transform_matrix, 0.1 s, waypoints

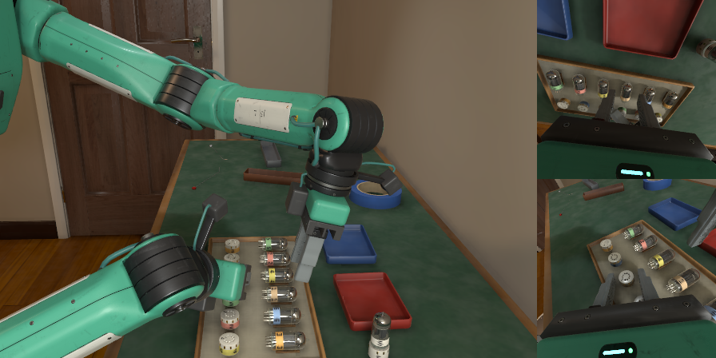R 531 -73 22, 26 82 -52, 95 -30 0, 39. L 637 -109 67, -25 -1 -97, 8 -100 -1, 38. Camera 601 -705 425, -2 93 -36, 100 2 1
right matrix: 0.158 0.953 0.260 0.531 0.491 -0.304 0.816 -0.073 0.857 -0.001 -0.516 0.022; gripper: 0.039
left matrix: 0.966 0.081 -0.246 0.637 0.080 -0.997 -0.012 -0.109 -0.246 -0.008 -0.969 0.067; gripper: 0.038

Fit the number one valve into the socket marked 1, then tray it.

right matrix: 0.163 0.949 0.270 0.531 0.486 -0.315 0.815 -0.074 0.858 -0.002 -0.513 0.023; gripper: 0.000
left matrix: 0.969 0.076 -0.235 0.637 0.074 -0.997 -0.018 -0.109 -0.235 0.000 -0.972 0.067
